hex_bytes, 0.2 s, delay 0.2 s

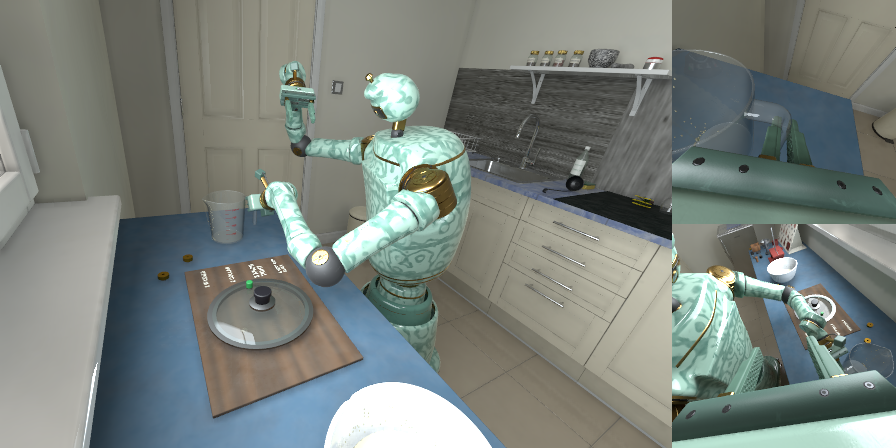R -96 119 1037, 27 57 -77, -94 -1 -34, 62. L -233 421 987, -54 50 68, 80 4 60, 10. Base. Camera 526, 5 42 91, 99 -12 0

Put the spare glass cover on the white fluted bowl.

8008008008008008007087F4806807800800800FFF800800800
